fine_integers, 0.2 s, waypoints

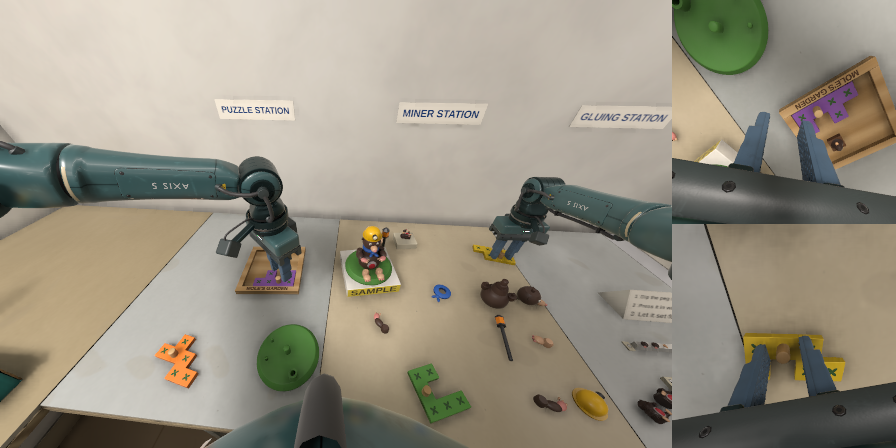R 547 -502 23, 0 0 -100, 9 100 0, 31. L 436 98 119, 0 -1 -100, 75 66 0, 30. Base. Camera 115 -4 489, 79 -4 -62, -5 -100 0
54686,-50153,2317,1363,31385,-69,3067,43590,9823,11926,12928,28566,-46,2959,0,0,0

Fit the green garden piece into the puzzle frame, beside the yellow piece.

54682,-50253,2317,1369,31386,-75,0,43481,9628,11926,12928,28567,-47,2959,-19,22,0
